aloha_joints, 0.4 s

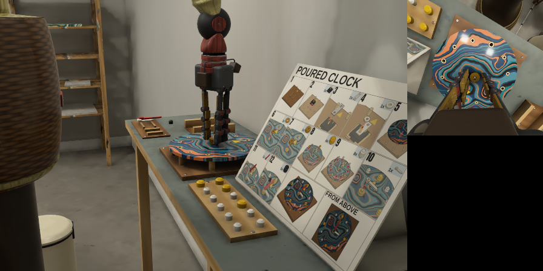R joints 2 38 43 80 0 19 149, 573 -20 73, 0 0 -100, -48 88 0, 34. Torso joints 472. Base. Camera 200 -1029 369, 31 91 -27, 95 -32 -1
[0.039, 0.668, 0.750, 1.398, -0.002, 0.325, 2.605, 0.26, 0.472, 0.000, 0.000, 0.000]

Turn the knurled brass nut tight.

[0.042, 0.668, 0.749, 1.399, 0.012, 0.322, 1.689, 0.26, 0.472, 0.000, 0.000, 0.000]
